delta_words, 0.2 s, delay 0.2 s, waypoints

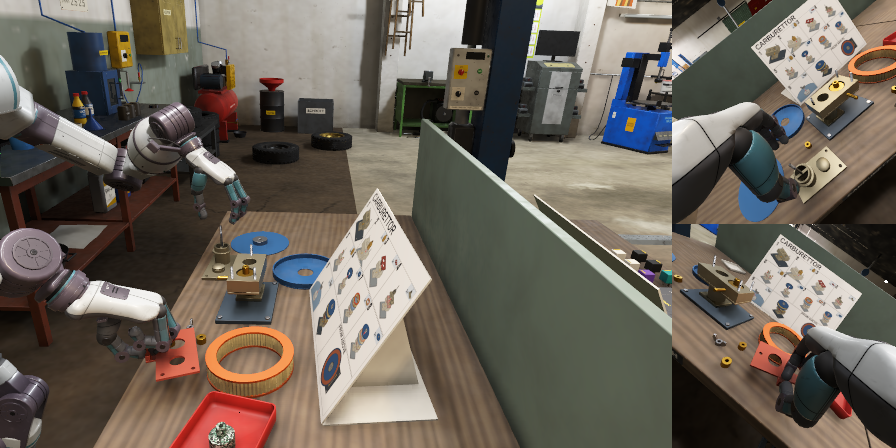R -301 517 643, 13 99 5, 97 -14 22, 0, tips 23 45 133, 27 67 136, 9 54 83. L -288 432 1108, 0 100 0, -99 0 17, 64, tips 21 -16 153, 33 -100 154, 9 -101 154. Base. Camera 578, 1 38 93, 100 -3 0

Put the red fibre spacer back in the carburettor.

R right 24 up 64 away 82 cw 6t504521489i505480486m500501496 L down 1 tipaway 0 close 1t500500500i500500500m500500500 B500500500
